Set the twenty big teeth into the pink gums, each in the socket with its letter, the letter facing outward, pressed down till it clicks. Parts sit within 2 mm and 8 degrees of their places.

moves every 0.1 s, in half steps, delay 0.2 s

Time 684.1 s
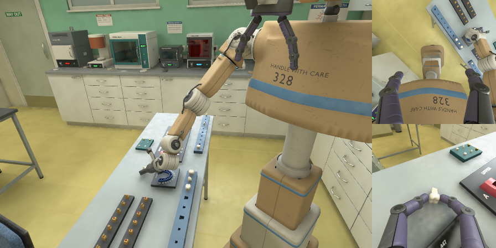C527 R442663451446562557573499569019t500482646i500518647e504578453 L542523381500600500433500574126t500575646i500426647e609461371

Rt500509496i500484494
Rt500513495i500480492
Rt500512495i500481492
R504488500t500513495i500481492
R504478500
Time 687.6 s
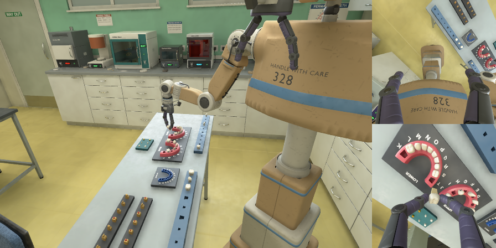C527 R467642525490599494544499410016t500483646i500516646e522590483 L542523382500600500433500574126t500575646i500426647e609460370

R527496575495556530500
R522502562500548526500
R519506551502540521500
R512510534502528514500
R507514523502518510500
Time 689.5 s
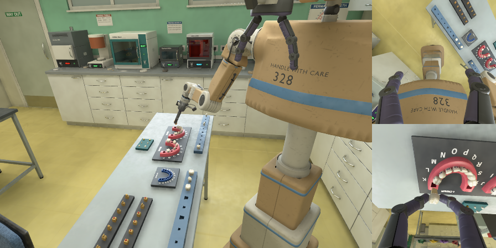C527 R474647548459591506486500401016t500483646i500516646e521590481 L542523381500600500433500574126t500575646i500426647e609460370

R496520502
R498512501500500500500
R502504499
hold
hold
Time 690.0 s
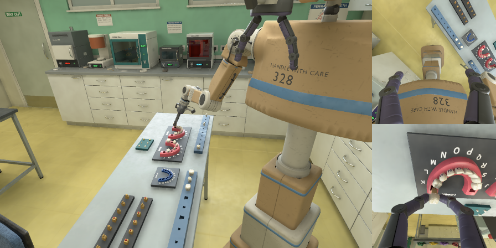C527 R472651548460592504486499401016t500483646i500516646e522590483 L542523382500600500433500574126t500575646i500426647e609460370

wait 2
R503498501497502499500
R502500504
R503502503
R504504500
R504504498
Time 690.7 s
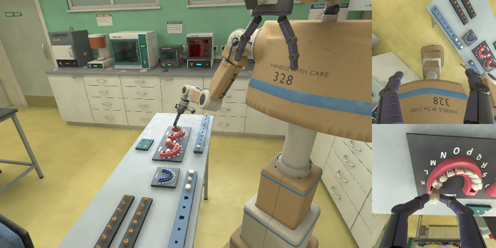C527 R472652549461592504486498401016t500483646i500516646e522589484 L542523381500600500433500574126t500575646i500426647e609460370

R502502499
hold
hold
hold
R504500498
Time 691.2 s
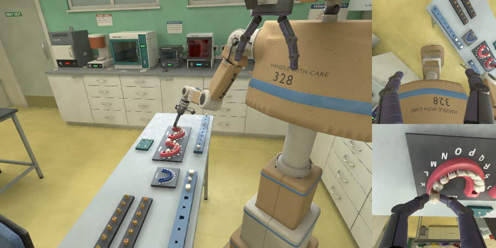C527 R472653549461592504486498401016t500483646i500516646e522589485 L542523381500600500433500574126t500575646i500426647e609460370

R504506498
R504506498
R502504499
hold
Rt500510496i500486494
Rt500503499i500495499
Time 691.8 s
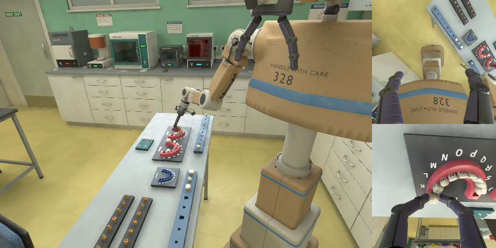C527 R472655548461592504486498401016t500483646i500516646e522589485 L542523381500600500433500574126t500575646i500426647e609460370

Rt500499500i500501500
Rt500497500i500503500
Rt500495500i500505500
Rt500495500i500505500
hold
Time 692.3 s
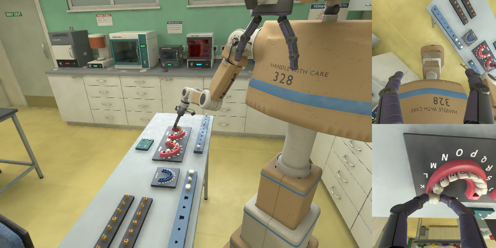C527 R472655548461592504486498401023t500480646i500520647e522589485 L542523381500600500433500574126t500575646i500426647e609460370

hold
hold
R503490501499502498500
R503480501498502494500
R502472499496504486500
R500468500495508478500
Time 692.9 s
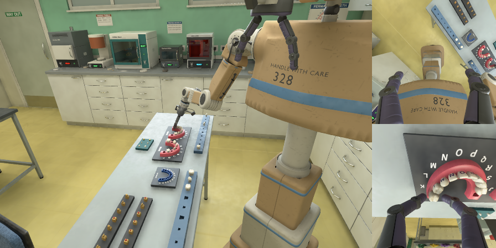C527 R472654549462592504485497401030t500476646i500523647e522589485 L542523381500600500433500574126t500575646i500426647e609460370

R498468501493510473500
R498474501491512469500
R498486501491512469500
R498490501492510471500
R500494500495508478500
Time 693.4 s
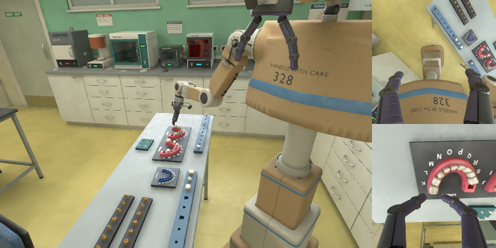C527 R472648548484599501476497403030t500476646i500523647e522586495 L542523381500600500433500574126t500575646i500426647e609460370

R503494501496506486500
R504494498497502493500
R504496498499500498500
hold
hold
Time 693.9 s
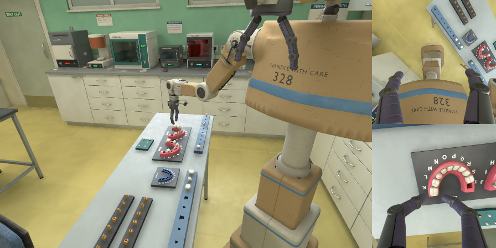C527 R472647549499600497470497405030t500476646i500523647e519582500 L542523381500600500433500574126t500575646i500426647e609460370

hold
R504506498t500502500i500496499
R504518498t500508498i500487496
R504524498t500504499i500494498
R504524498t500499501i500502501
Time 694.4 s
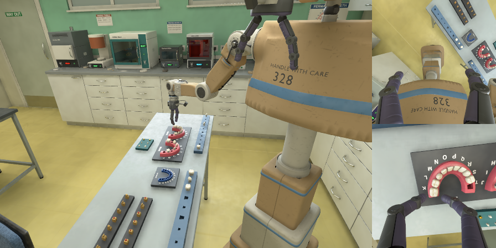C527 R472650549499600497470497405023t500479646i500519646e519582500 L542523381500600500433500574126t500575646i500426647e609460370

R504518498t500496501
R502510499
R502504499t500499500
hold
hold
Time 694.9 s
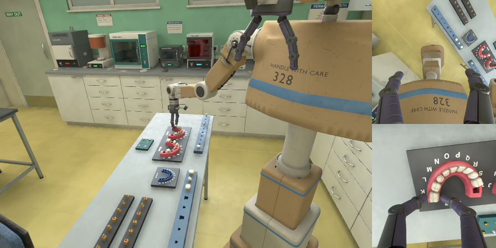C527 R472655548499600497470497405026t500478646i500521646e518581501 L542523381500600500433500574126t500575646i500426647e609460370

Rt500505500i500495500
hold
Rt500505500i500495500
Rt500505500i500495500
Rt500505498i500491497
Rt500515493i500476489
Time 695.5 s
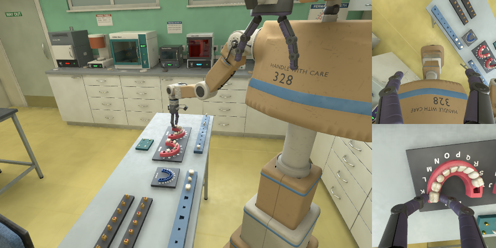C527 R472655549499600497470497405018t500483646i500517647e518581501 L542523381500600500433500574126t500575646i500426647e609460370

Rt500525487i500463478
Rt500527486i500462476
Rt500527486i500461476
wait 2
R504490498
R504484498
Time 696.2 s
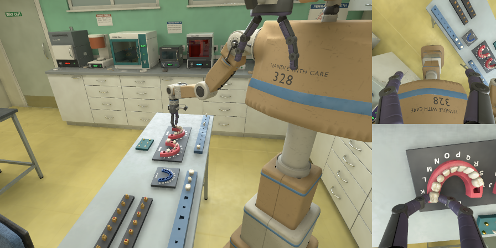C527 R472655549499600497470497405013t500485645i500515646e518581501 L542523381500600500433500574126t500575646i500426647e609460370

hold
hold
R504502500
R504508500
R502508499
